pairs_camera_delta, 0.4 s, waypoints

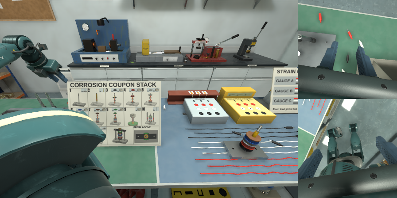R 292 13 75, 0 83 56, 72 39 -57, 110. L -449 -98 612, 4 45 89, 100 5 -7, 38. Base. Head 44 34. Camera 502, 0 -83 -56

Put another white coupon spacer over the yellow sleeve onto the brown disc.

R: position x=+0 y=+0 z=+0 | L: position x=-123 y=+84 z=+25 rotation rx=+0.0 ry=-20.3 rz=-13.0 | base forward=+0 left=+0 turn_left=+0.0
